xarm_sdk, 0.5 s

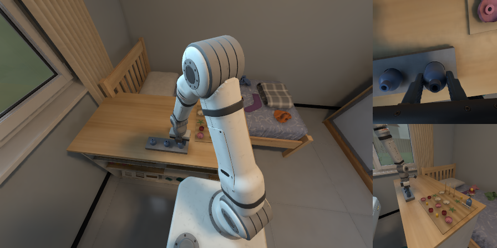R 372 263 68, 0 0 -100, -3 -100 0, 39. Base. Camera -3 163 757, 60 11 -79, 17 -98 0
arm.set_servo_cartesian([371.9, 263.2, 67.8, 179.8, -0.1, -1.5])
arm.set_gripper_position(301)
base.move(0.0, 0.0, 0.0)

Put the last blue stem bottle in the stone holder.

arm.set_servo_cartesian([371.9, 263.1, 59.3, 179.8, -0.1, -1.5])
arm.set_gripper_position(5)
